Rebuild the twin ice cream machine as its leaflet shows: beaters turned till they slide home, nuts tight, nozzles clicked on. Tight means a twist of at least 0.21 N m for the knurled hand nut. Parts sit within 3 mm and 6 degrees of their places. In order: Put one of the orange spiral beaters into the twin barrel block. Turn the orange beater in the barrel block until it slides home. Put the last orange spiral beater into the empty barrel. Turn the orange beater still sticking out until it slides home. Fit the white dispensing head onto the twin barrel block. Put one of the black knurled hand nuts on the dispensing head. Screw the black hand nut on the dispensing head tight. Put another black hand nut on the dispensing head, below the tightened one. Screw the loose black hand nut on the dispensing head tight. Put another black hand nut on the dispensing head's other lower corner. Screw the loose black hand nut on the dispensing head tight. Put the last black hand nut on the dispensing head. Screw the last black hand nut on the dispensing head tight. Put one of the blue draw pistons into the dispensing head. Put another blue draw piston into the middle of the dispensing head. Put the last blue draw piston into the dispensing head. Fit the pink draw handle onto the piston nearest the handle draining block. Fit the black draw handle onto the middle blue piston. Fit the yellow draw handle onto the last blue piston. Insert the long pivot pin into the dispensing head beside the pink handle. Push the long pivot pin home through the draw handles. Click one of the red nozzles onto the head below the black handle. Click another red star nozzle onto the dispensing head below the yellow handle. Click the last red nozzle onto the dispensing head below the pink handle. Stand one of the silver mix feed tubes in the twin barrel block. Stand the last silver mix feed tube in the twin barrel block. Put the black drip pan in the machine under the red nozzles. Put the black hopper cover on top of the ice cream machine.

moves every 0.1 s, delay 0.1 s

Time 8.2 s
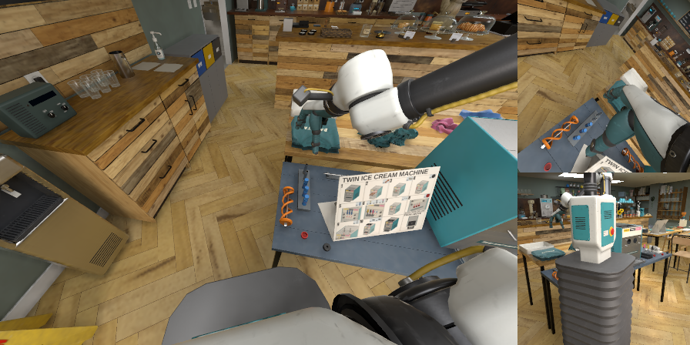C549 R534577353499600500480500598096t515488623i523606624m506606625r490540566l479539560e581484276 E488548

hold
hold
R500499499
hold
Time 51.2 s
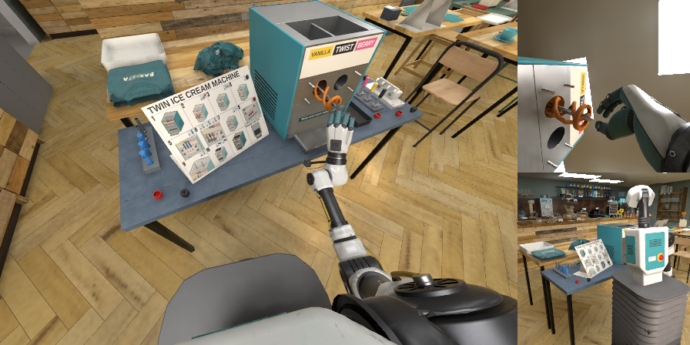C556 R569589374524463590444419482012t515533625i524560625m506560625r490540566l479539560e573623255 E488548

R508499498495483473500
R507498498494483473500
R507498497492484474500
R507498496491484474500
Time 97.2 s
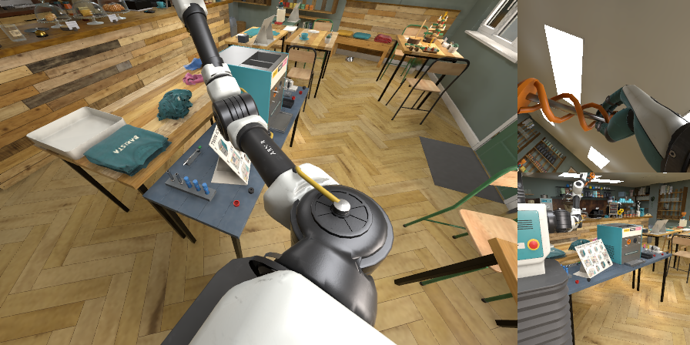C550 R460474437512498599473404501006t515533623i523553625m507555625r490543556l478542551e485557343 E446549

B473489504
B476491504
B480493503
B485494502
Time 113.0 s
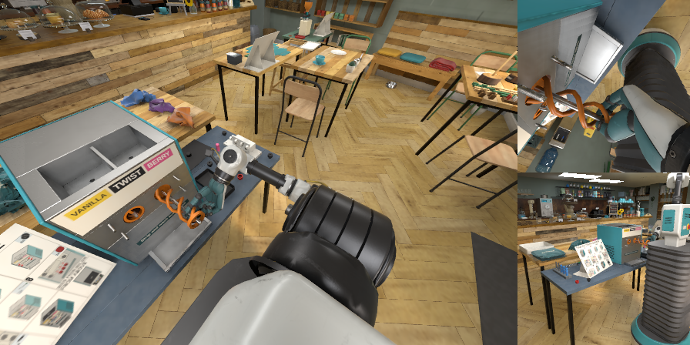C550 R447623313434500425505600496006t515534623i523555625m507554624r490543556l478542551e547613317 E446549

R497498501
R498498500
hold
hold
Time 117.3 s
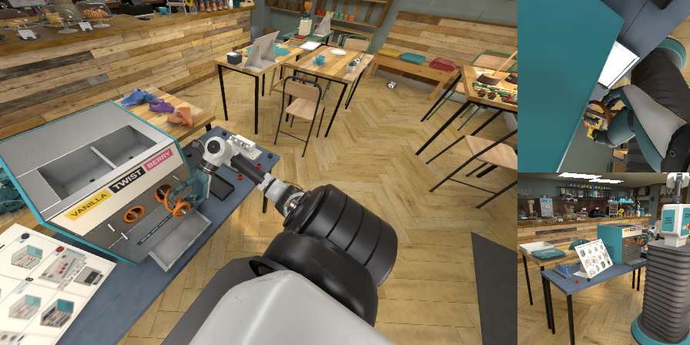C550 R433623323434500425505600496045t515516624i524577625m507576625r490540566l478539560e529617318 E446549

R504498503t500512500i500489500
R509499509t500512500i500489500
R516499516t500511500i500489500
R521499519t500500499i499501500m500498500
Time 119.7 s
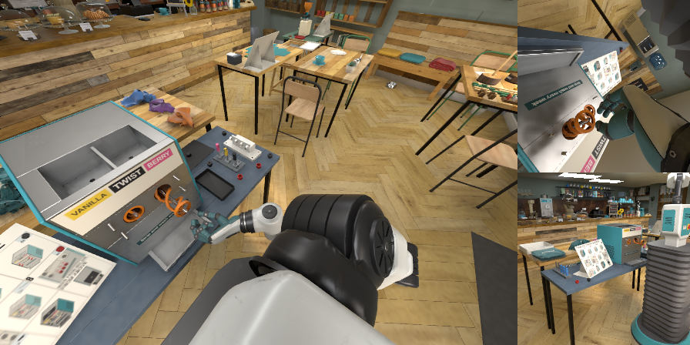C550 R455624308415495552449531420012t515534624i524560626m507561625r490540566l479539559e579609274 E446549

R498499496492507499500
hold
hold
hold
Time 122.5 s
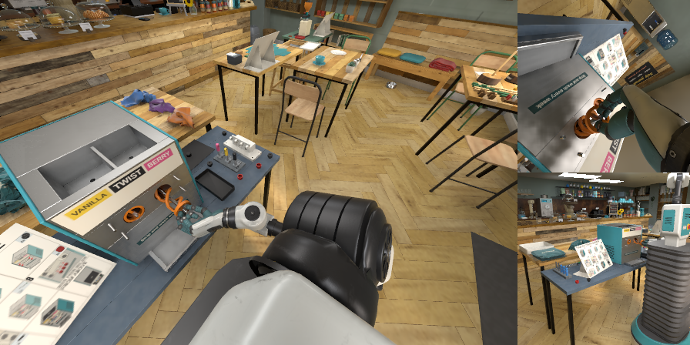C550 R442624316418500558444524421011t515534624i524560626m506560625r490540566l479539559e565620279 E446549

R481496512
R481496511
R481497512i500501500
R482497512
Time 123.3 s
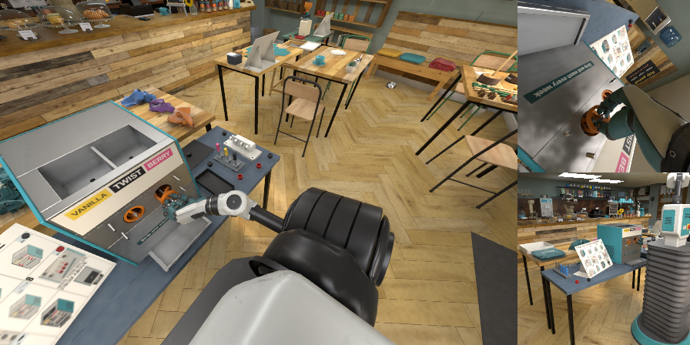C550 R429622326418500558444524421011t515534624i523560626m507560625r490540566l479539559e550626287 E446549

R494498503
hold
hold
hold
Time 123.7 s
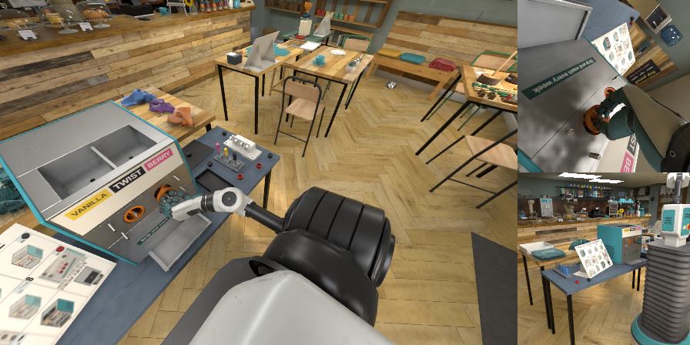C550 R427622327418500558444524421011t515534624i523560626m507560625r490540566l479539559e549626287 E446549

hold
hold
R500498498m499501501
Rt500499501
hold
Rt500499500
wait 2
R499499500
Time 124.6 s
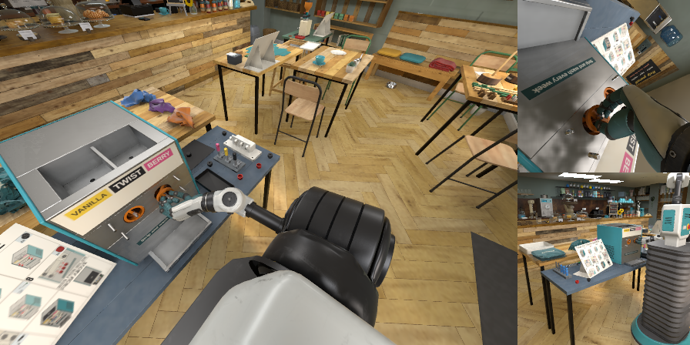C550 R427622327418500558444524421012t515534624i523560626m506561626r490540566l479539559e549626287 E446549

R498499500m501500500
R496499501
R495499502
R495499503
R494498503m500501500
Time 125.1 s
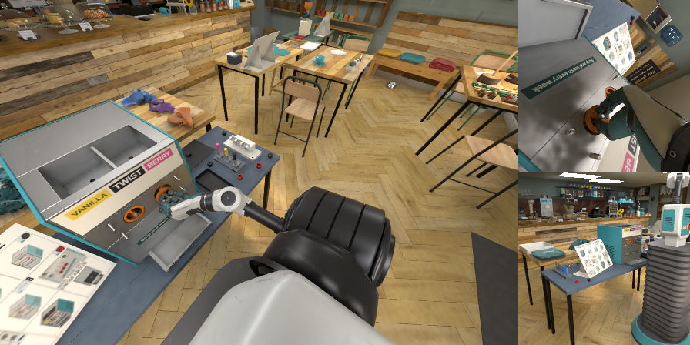C550 R426622328418500558444524421012t515533624i523560626m507560626r490540566l479539559e547627288 E446549

R494498503
R494498503
R495499502m500501500
R494499503
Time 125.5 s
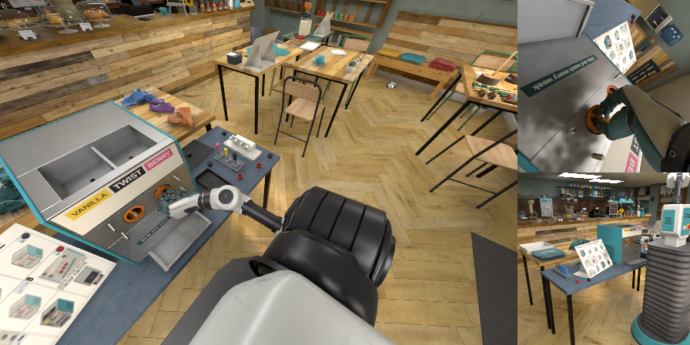C550 R424622329418500557444524420011t515534624i523560626m507559625r490540566l479539559e545627288 E446549

R493499504
R499499499
R500499499t500498501
Rm499503502
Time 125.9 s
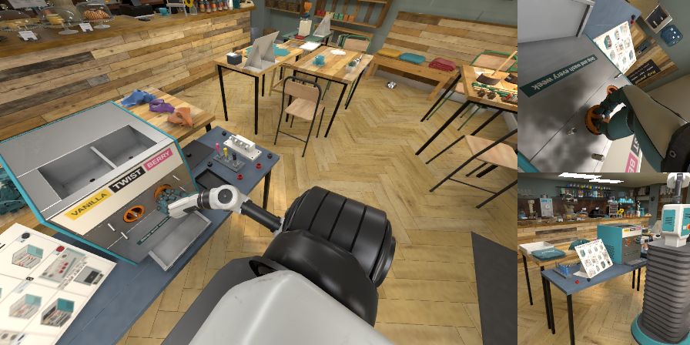C550 R424622329418500557444524420011t515533624i523560626m507560625r490540566l479539559e545627288 E446549

Rt500499501
Rt500499500m499503502
hold
R498498500499500500500
R498498501496500503500m500503501
R497498501493500505500
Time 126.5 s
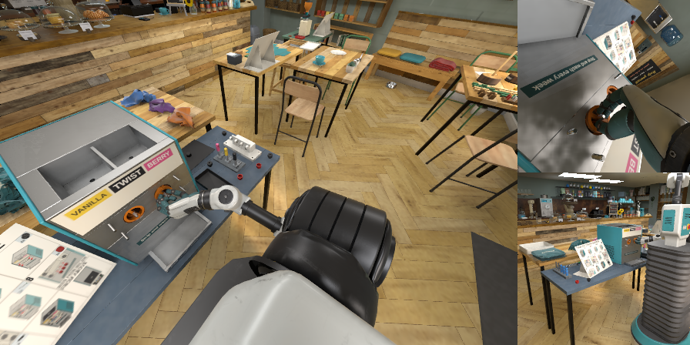C550 R424622329418500557444523420011t515534624i523560626m506560625r490540566l479539559e545627288 E446549

R497498501491501507500m501503501
R497498501490501507500
R497499501490501507500
R497499501490500507500m500503502
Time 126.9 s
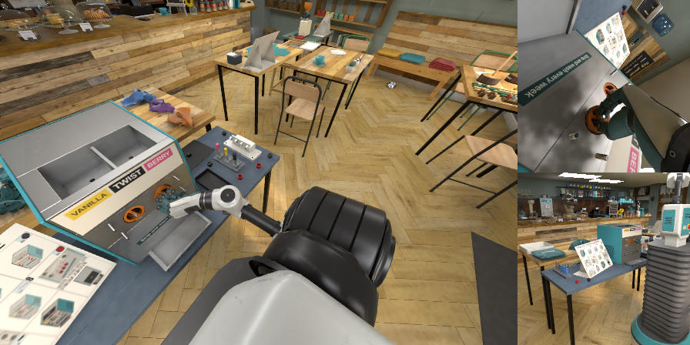C550 R424622329418500557443508418011t515534624i523560626m507560625r490540566l479539559e543629284 E446549

R497498501490500507500t501498501
R497498501490501507500
R497498501490501507500
R497499500491501507500t500498500
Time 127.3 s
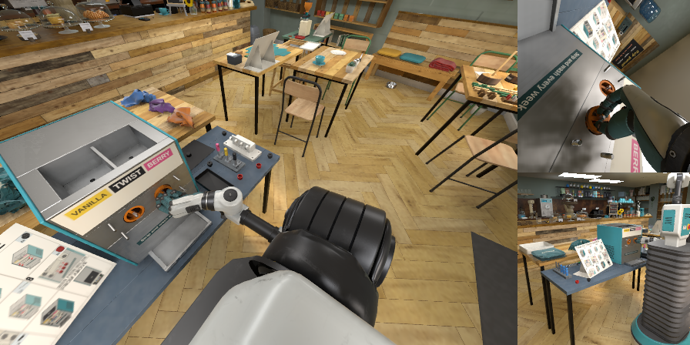C550 R424622329418500557443492418012t515534625i523560626m507560626r490540566l479539559e541630280 E446549

R498499500494500504500
Rm499503501
hold
hold
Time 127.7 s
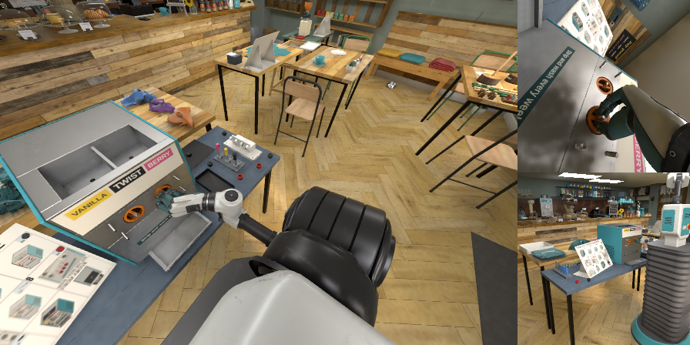C550 R424622329418500557443483419012t515533624i523560626m506560626r490540566l479539559e540630278 E446549

hold
hold
R498498500m500503500
R497498500
R496499501m501503500
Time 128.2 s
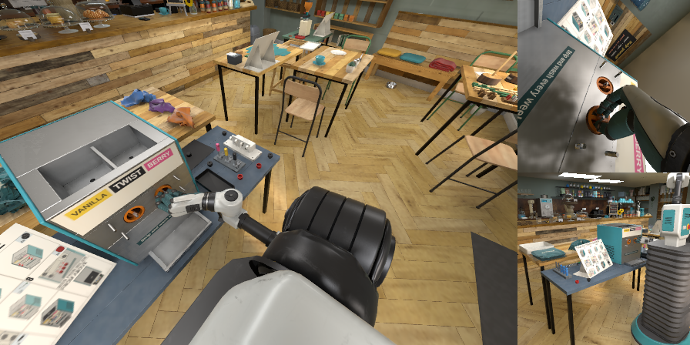C550 R424622330418500557443483419012t515533624i523560626m506560625r490540566l479539559e540631278 E446549

R495499502
R495499503t499499500
R495499502
R496499501m500502502
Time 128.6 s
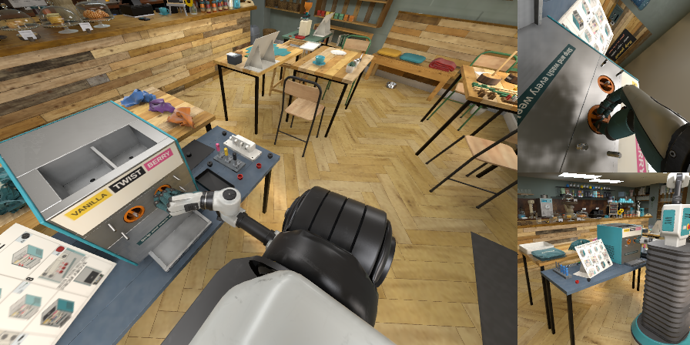C550 R422622331418500557443483419012t515533624i523560626m507561625r490540566l479539559e538631279 E446549

hold
hold
E508500
Rt501500500 E532502
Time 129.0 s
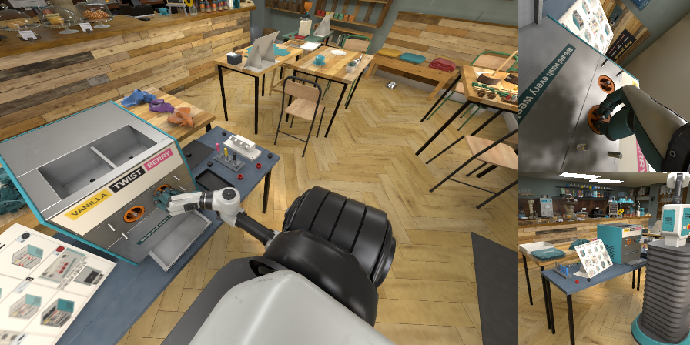C550 R422622331418500558443483419012t515533624i523560625m507560625r490540566l479539559e538631279 E446549

E565505
E594508
E607509
Rm500503501 E600509
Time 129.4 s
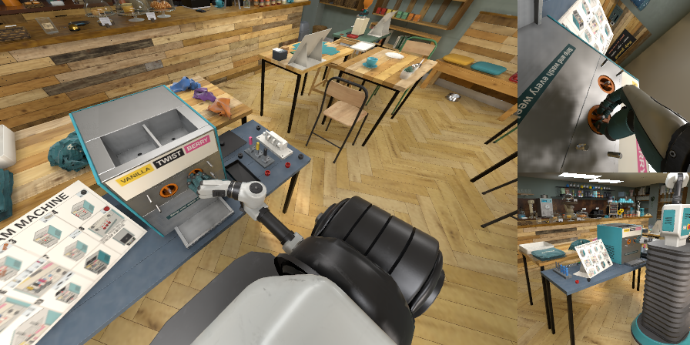C552 R459621351441500581420483442012t515533624i523560625m507560625r490540566l479539559e551630264 E465550

E575507
Ri501501500
hold
hold
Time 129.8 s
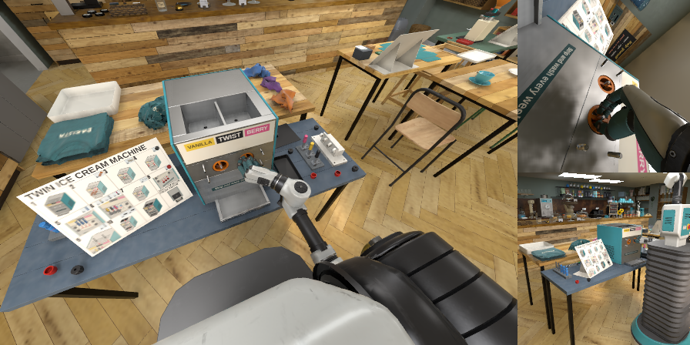C553 R490621358464500593408483464012t515533624i524560625m507560625r490540566l479539559e558630250 E480552

Rm499504501
Rt499500500
Rm499504502
hold
R499498498t500495501i500506500m500508502
R502498493i500507500m500509501
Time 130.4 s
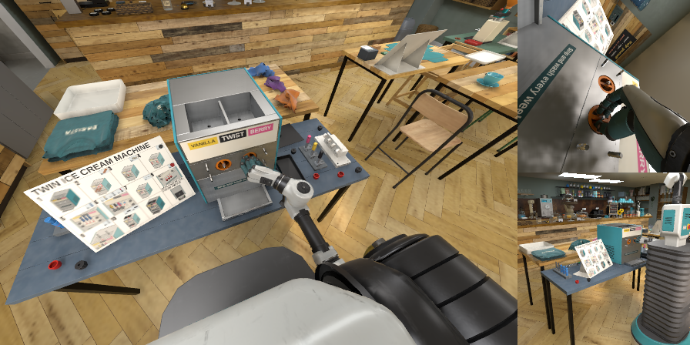C553 R491621357465500594408483465012t515533624i524561625m506561625r490540566l479539559e558630250 E480552

R505498483i500507500m500510501
R509498472i500503500
R513499461i500499501m500499500
R517499452t500500499i500498500m501495499
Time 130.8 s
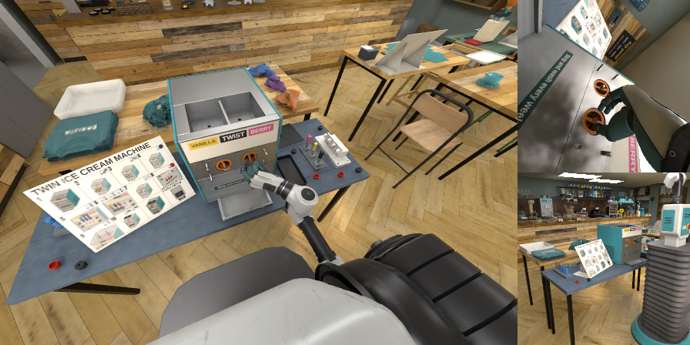C553 R495621348465501594408483465024t515529625i524567625m506570626r490540566l479539559e563628240 E480552

R517499450i500498500
R514499457
R509499471m500499500
R504499487
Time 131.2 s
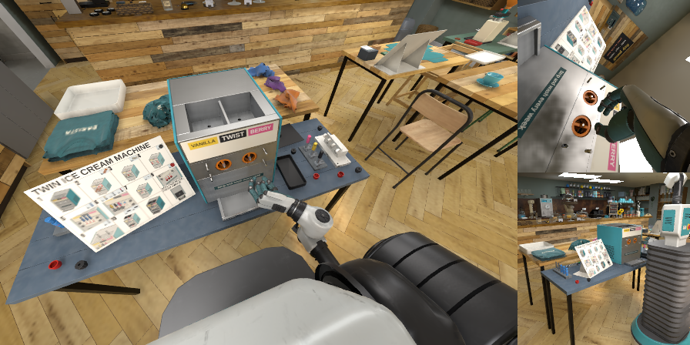C553 R501621331465501594408483465021t515529624i524565625m507565625r490540566l479539559e571621224 E480552

hold
hold
hold
hold
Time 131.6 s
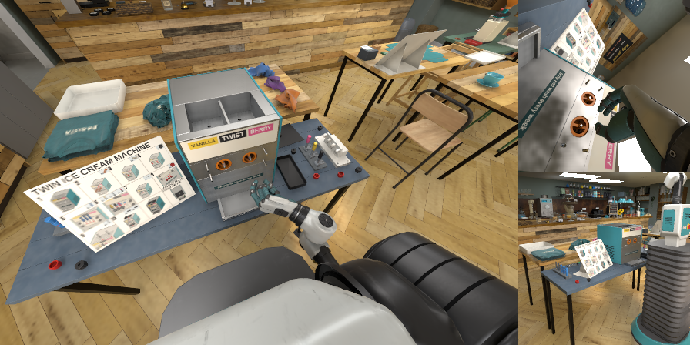C553 R502621330465500594408483465021t515529624i524565625m507565626r490540566l479539559e571620223 E480552

R498499501
R498500501
hold
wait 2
B500498500
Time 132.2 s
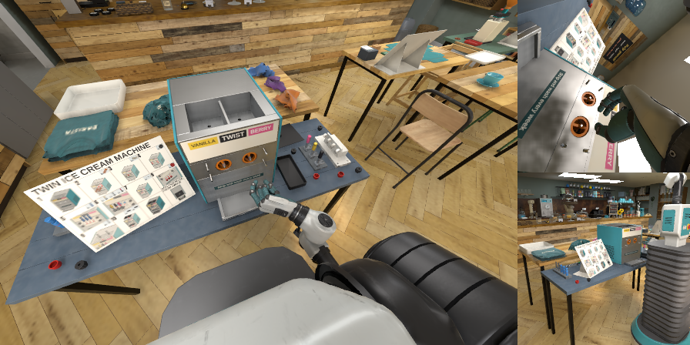C553 R502621330465500594408483465021t515529624i524565625m507565626r490540566l479539559e571620223 E480552

B501492500
B502484500
B502476500
B503468500
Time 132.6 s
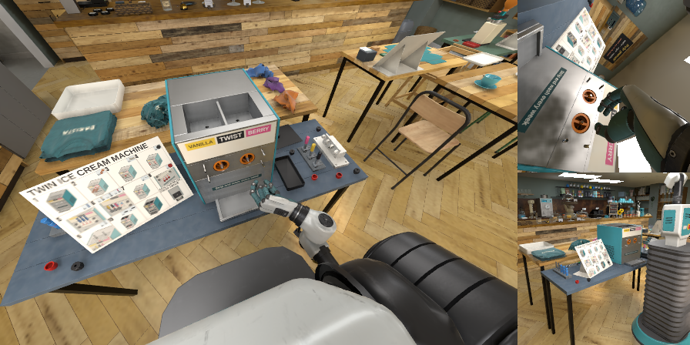C553 R502621330465500594408484465021t515529624i524565625m507565626r490540566l479539559e572620223 E480552

B504460500
B504455500
B505450500
B505448500
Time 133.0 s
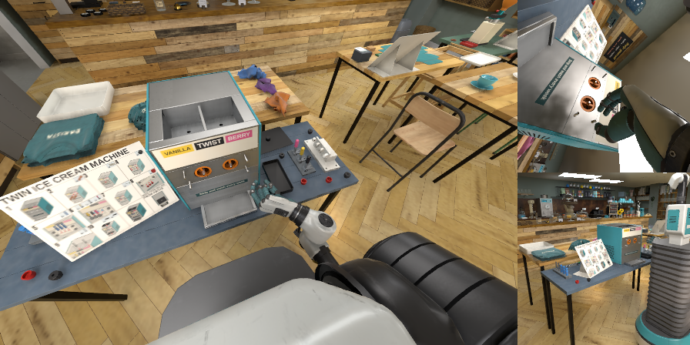C553 R502621330465500594408483465021t515529624i524565625m507565626r490540566l479539559e572620223 E480552

B505447500
B505446500
B505447500
B505450500
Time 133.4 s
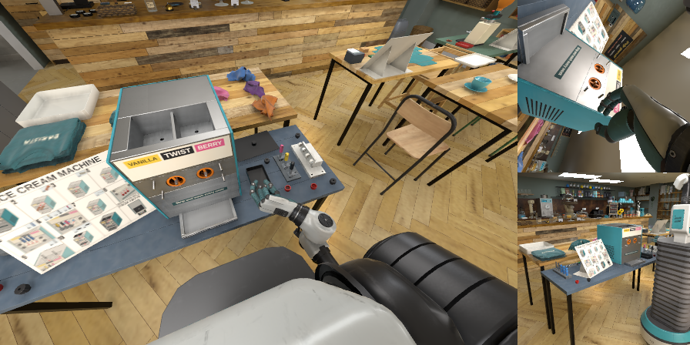C553 R501621330465500594408483465021t515529624i524565625m507565626r490540566l479539559e571620223 E480552

B505454500
B504459500
B503467500
B503474500
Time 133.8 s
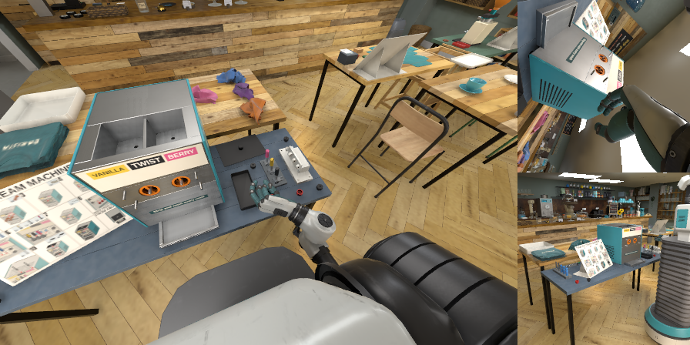C553 R501621330465500594408483465021t515529624i524565625m507565626r490540566l479539559e569620222 E480552

B502481500
B501490500
hold
hold
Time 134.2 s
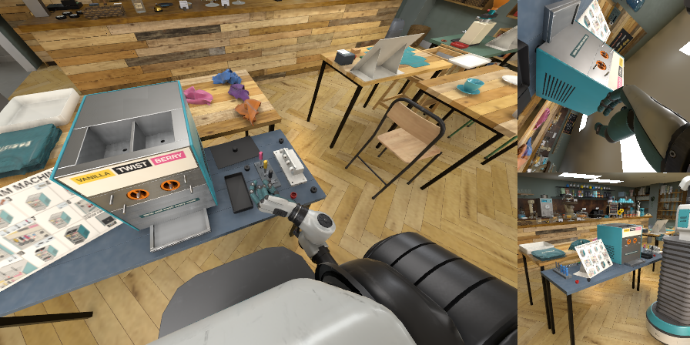C553 R501621330465500594408483465021t515529624i524565625m507565626r490540566l479539559e569620222 E480552

hold
hold
hold
hold
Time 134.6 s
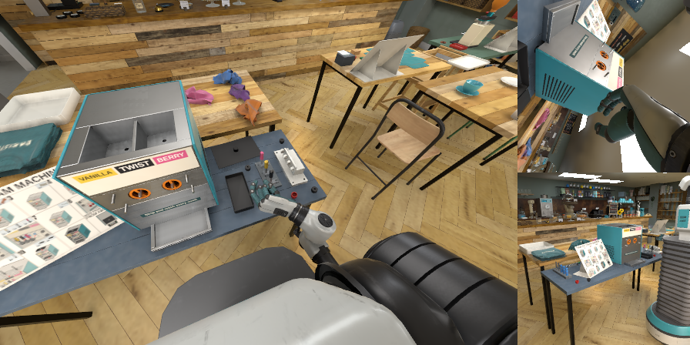C553 R502621330465500594408483465021t515529624i524565625m507565626r490540566l479539559e571620223 E480552

hold
hold
R504500508499503505500t500493501i500506500m500506500
R512503518498507511500t500481501i500518500m500518500
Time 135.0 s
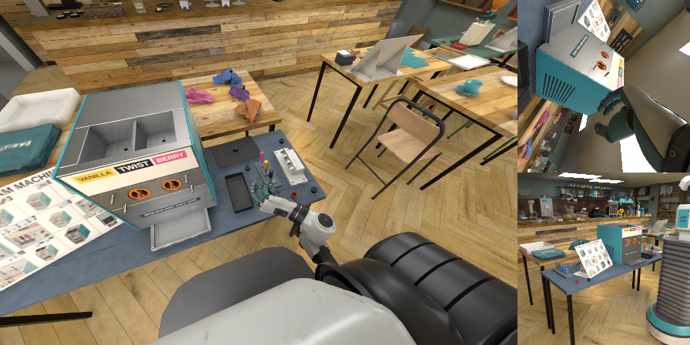C553 R502621331466500594408481466023t515528624i524566625m507566626r490540566l479539559e570621223 E480552

R521506529497512518500t500473500i500525500m500526499
R527508536497515523500i500520500m500520500
R530510540498518526500
R531511540498519526500
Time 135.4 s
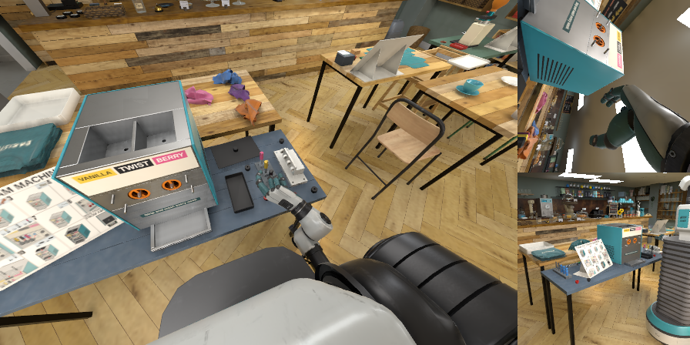C553 R513624344484496599413454484074t515502624i524591626m507591626r490540566l479539559e562625226 E480552

R530511539498519526500
R528510538498519526500
R527510537498520526500
R526510537498520525500
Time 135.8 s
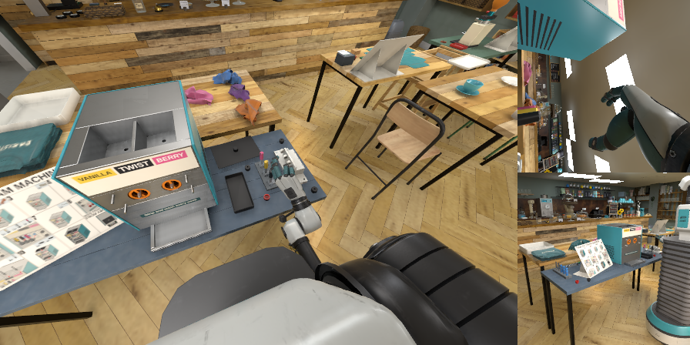C553 R526628360510497599434425505076t515501624i524592626m507592626r490540566l479539559e553629235 E480552

R524510536498520525500
R523510535498521525500
R520509534497521525500
R518509533497521525500
